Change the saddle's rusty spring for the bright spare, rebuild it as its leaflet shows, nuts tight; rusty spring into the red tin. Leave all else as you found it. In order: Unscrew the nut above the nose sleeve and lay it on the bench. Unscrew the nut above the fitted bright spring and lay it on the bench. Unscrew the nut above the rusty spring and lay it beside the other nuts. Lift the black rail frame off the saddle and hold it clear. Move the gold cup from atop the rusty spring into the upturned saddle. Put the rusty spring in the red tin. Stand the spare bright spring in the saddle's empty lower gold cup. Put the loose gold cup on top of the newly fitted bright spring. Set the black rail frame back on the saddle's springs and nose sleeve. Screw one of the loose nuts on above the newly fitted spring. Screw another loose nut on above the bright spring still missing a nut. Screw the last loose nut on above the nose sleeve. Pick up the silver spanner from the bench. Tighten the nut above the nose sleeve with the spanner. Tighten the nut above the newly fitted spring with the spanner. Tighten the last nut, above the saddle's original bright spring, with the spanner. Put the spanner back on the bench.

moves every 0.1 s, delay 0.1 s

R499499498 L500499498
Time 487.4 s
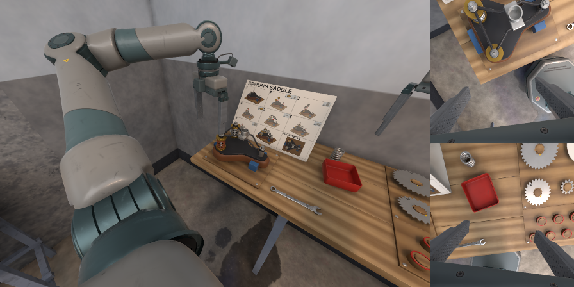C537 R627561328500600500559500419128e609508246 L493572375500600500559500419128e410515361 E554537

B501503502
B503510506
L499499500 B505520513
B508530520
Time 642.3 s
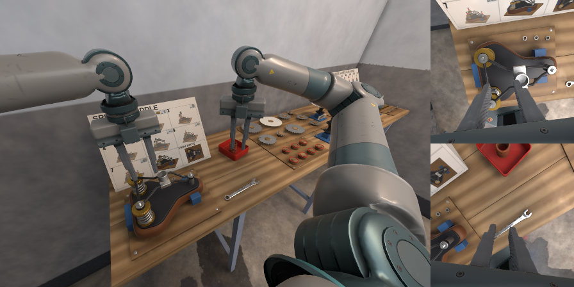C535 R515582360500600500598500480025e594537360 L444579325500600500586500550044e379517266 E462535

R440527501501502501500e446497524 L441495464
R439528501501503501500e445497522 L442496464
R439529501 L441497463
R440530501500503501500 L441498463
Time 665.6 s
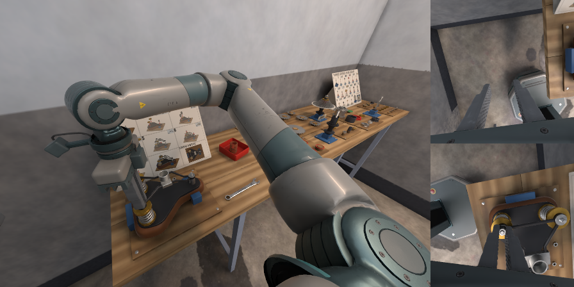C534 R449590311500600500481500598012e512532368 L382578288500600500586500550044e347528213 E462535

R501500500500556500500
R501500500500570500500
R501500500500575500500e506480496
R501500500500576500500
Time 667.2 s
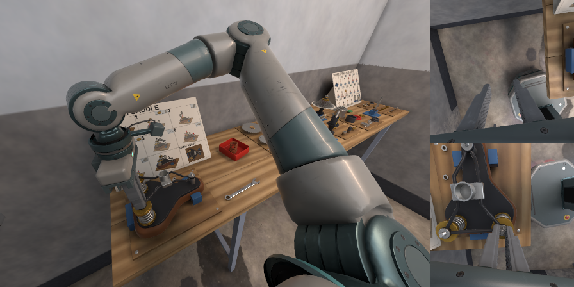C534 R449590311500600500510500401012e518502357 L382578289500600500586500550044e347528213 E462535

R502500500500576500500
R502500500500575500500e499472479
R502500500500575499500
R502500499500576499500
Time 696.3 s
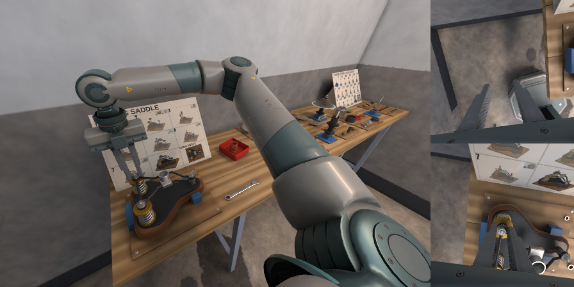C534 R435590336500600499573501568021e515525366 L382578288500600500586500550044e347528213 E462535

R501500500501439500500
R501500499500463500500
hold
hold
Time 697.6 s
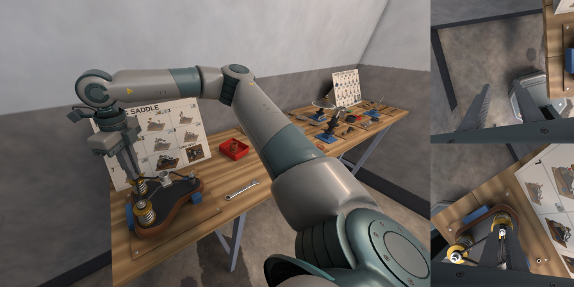C535 R435590336500600500520500598012e514528367 L382578288500600500586500550044e347528213 E462535

R501499499500566500500
R501499499500573500500e501484495
R501499499500575500500
R501499499500576500500
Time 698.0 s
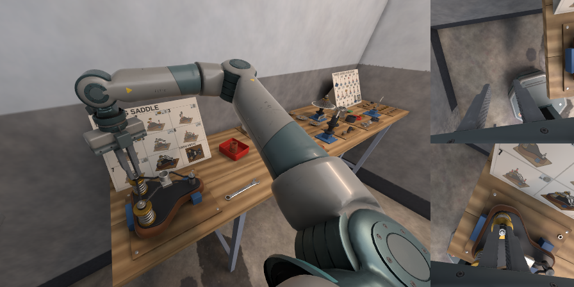C535 R435590336500600500586500551012e515523365 L382578288500600500586500550044e347528213 E462535

R501499499500576500500e501483494
R501499499500576500500
R501499499500576500500
R501499499500575500500e500481492
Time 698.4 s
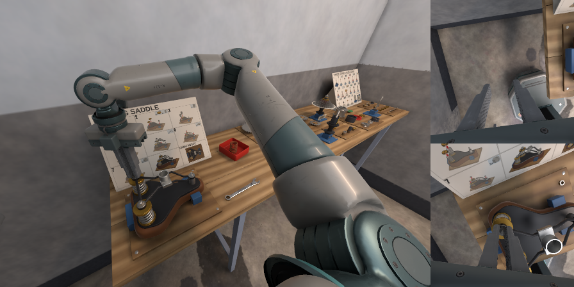C535 R435590336500600500597500477012e515517363 L382578288500600500586500550044e347528213 E462535

R501499499500575500500
R501499499500576500500
R501499499500576500500e500480490
R501499499500576500500
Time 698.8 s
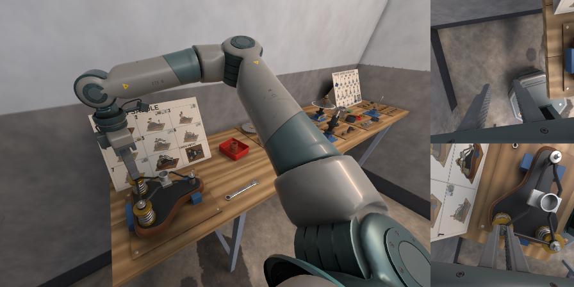C534 R435590336500600500535500406012e515510360 L382578288500600500586500550044e347528213 E462535

R501499499500576500500
R501499499500576500500e497477486
R501499499501575500500
R501499499501575500500
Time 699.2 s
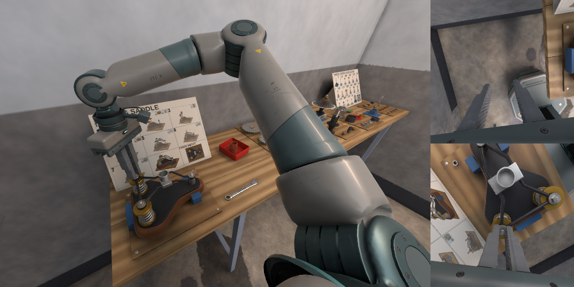C535 R435590336500600499460499408012e515502356 L382578288500600500586500550044e347528213 E462535

R501499500501575500500
R501499500500576500500e493474480
R501499499500576500500
R501499499500576500500
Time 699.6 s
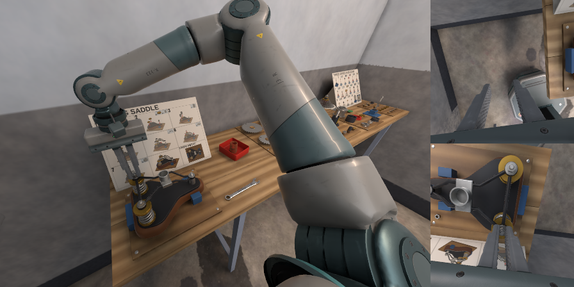C534 R435591336500600500402500482012e514493350 L382578288500600500586500550044e347528213 E462535

R501499499500576500500
R501499499500570500500
R501499500500549500500
R501499500500526500500
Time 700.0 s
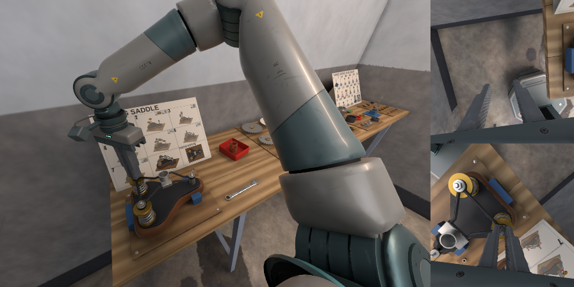C534 R435591336500600500415500552012e512485342 L382578288500600500586500550044e347528213 E462535

hold
hold
hold
hold
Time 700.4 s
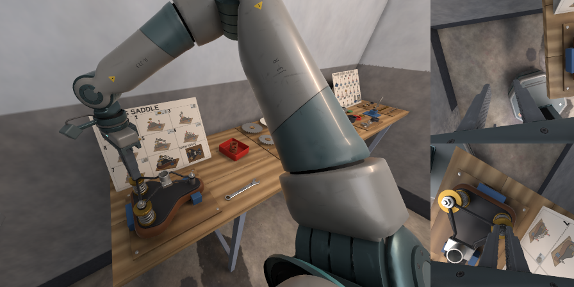C534 R435591336500600500423500564012e511485341 L382578288500600500586500550044e347528213 E462535

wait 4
R501499500500500500510
R501499500500500500509
hold
R502499500
R502499500500494500500
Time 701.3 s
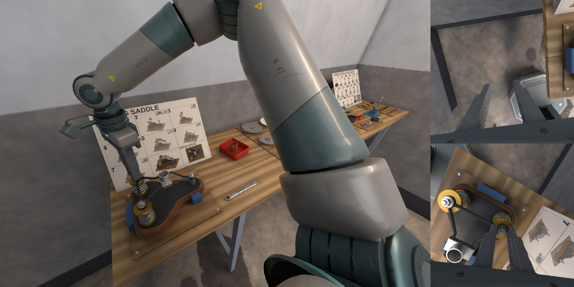C534 R435591336500600500423500564021e511485341 L382578288500600500586500550044e347528213 E462535

R502499500500474500500e504519518
R501499499500452500500
R501500500500436500500
R501499501500430500500
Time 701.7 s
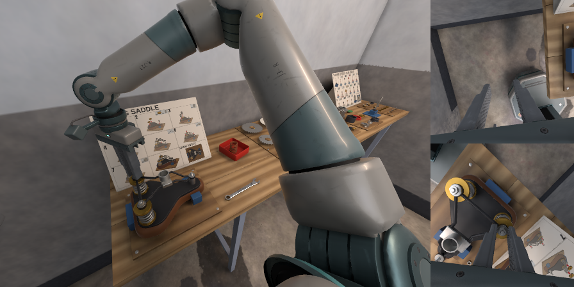C534 R435590336500600500403500526021e513491347 L382578288500600500586500550044e347528213 E462535

R501499500500428500500
R501499499500428501500
R501499499500427501500
R502500500500427501500e502526517
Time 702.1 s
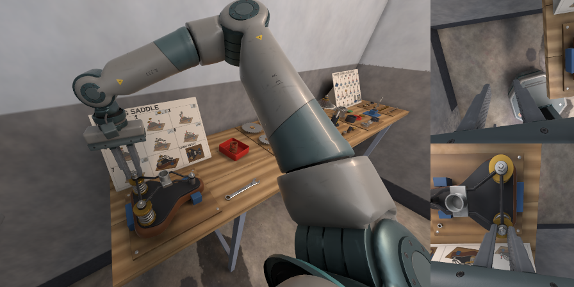C534 R435590336500600500416500446021e515500355 L382578288500600500586500550044e347528213 E462535

R502500500500427500500
R501500500500428500500
R501499499500428500500
R501499500500428500500e500523512
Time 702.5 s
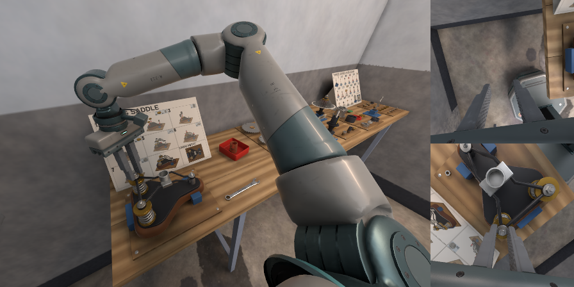C534 R435590336500600500494500400021e516508360 L382578288500600500586500550044e347528213 E462535

R501499499500427500500
R501500499500427500500
R501500499500427500500e498520508
R501500500500427500500
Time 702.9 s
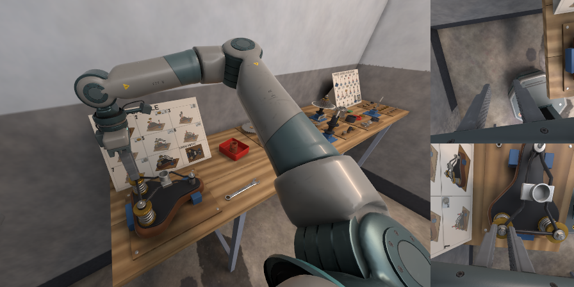C534 R435590336500600500563500422021e515515363 L382578288500600500586500550044e347528213 E462535

R502499500500427500500
R501499500500428500500e497519507
R501499500500428500500
R501499499500433500500
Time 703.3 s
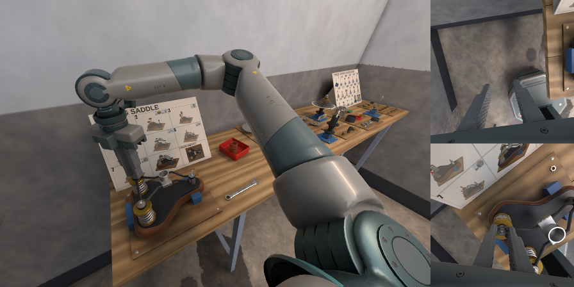C534 R435590336500600500600500494021e515521365 L382578288500600500586500550044e347528213 E462535

R501500499500453500500
R501500499500475500500
hold
hold
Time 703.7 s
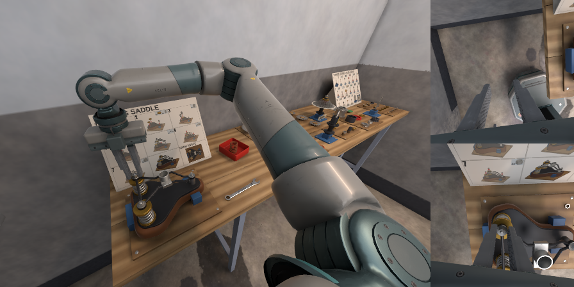C534 R435591336500600500594500535021e515524366 L382578288500600500586500550044e347528213 E462535

hold
R501499500500500500479
hold
hold
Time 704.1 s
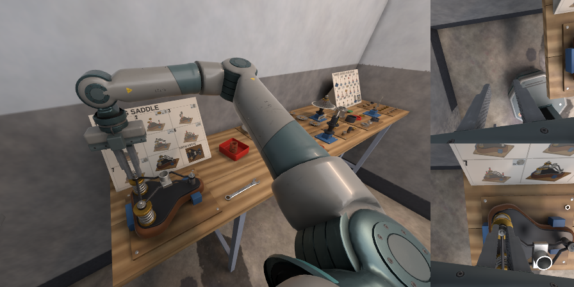C534 R435591336500600500594500535012e515524366 L382578288500600500586500550044e347528213 E462535

hold
hold
R502499500500514500500e499495498
R502499500500537500500
R502499499500557500500
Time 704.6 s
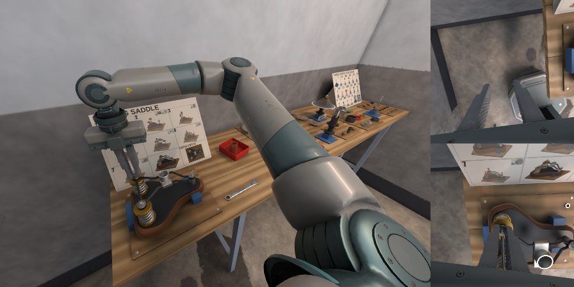C534 R435591336500600500598500522012e515523366 L382578288500600500586500550044e347528213 E462535

R502499499500568500500e500484494
R501499499500571500500
R501499499500571500500
R501499499500571500500e500482492
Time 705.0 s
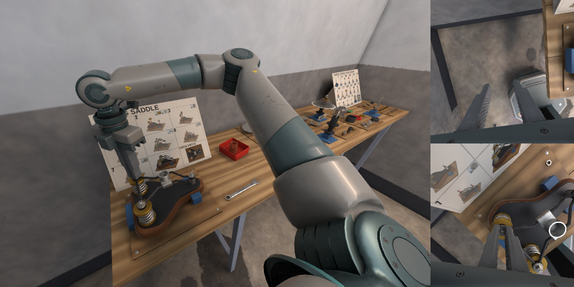C534 R435591336500600500584500446012e515517364 L382578288500600500586500550044e347528213 E462535

R501499499500571500500
R501499500500572500500
R501499500500572500500
R501499500500572500500e498480490
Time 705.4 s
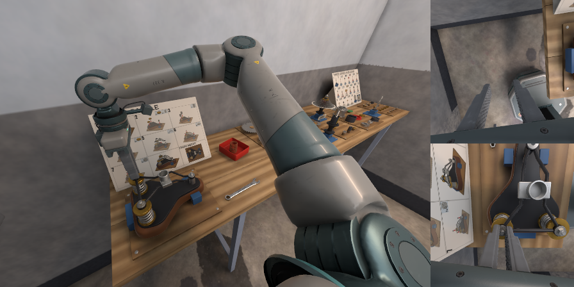C534 R435590336500600500518500402012e516511361 L382578288500600500586500550044e347528213 E462535

R501499500500572500500
R501499500500572500500
R501499500500572500500e496478486
R501499500500571500500
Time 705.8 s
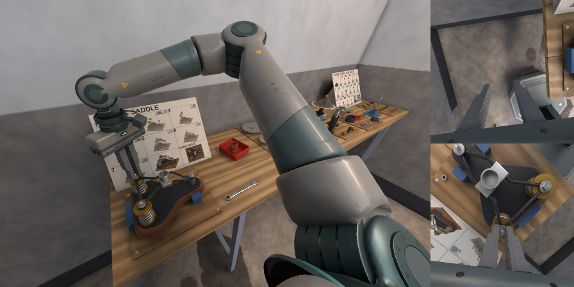C534 R435591336500600500432499427012e516504357 L382578288500600500586500550044e347528213 E462535

R501499500500572500500
R501499501500572500500
R501499501500572499500e493475480
R501499501500572499500
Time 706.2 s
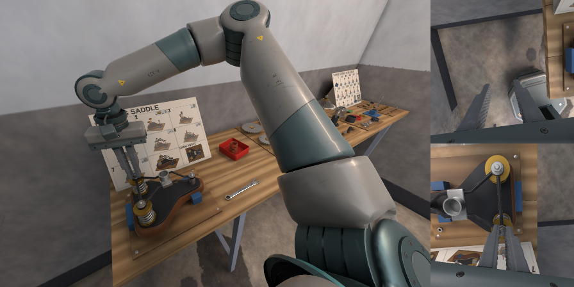C534 R435591336500600499400500500012e515496352 L382578288500600500586500550044e347528213 E462535

R501499501501572499500
R501499501501558499500
R502499501501536499500
hold
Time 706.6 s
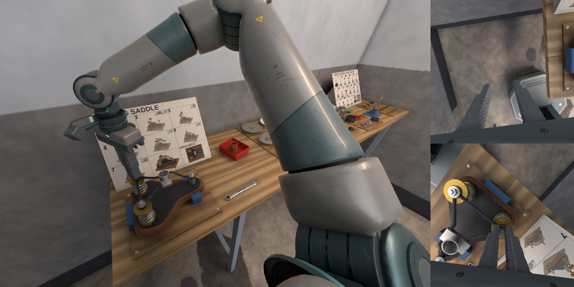C534 R435591336500600500416500555012e513489346 L382578289500600500586500550044e347528213 E462535

hold
hold
hold
R502499500500500500500
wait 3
